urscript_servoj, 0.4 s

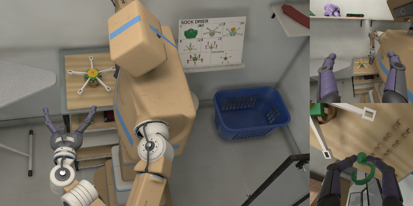R joints 14 89 -103 125 -1 -36 -119, 26 -434 116, 0 0 -100, -86 -50 0, 21, tips 0 -18 146, 0 20 146. L joints 61 67 -33 127 -28 45 -169, 275 127 672, -12 -99 -7, -99 12 6, 126, tips 0 75 146, 0 -74 147. Torso joints 727. Base. Camera 203 727 1567, -18 -54 -82, -98 19 9
servoj([0.2422, 1.5447, -1.7957, 2.1810, -0.0203, -0.6362, -2.0817]) # right
rq_move(212) # right
set_thumb([0.000, -0.018, 0.146]) # right
set_index([0.000, 0.020, 0.146]) # right
servoj([1.0722, 1.1698, -0.5760, 2.2169, -0.4889, 0.7819, -2.9412]) # left
rq_move(0) # left
set_thumb([0.000, 0.075, 0.146]) # left
set_index([0.000, -0.074, 0.147]) # left
set_torso([0.727])
set_base([0.000, 0.000, 0.0000])

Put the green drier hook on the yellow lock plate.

servoj([0.4101, 1.5970, -1.6077, 2.1891, -0.4401, -0.5467, -2.1670]) # right
rq_move(241) # right
set_thumb([0.000, -0.009, 0.143]) # right
set_index([0.000, 0.006, 0.141]) # right
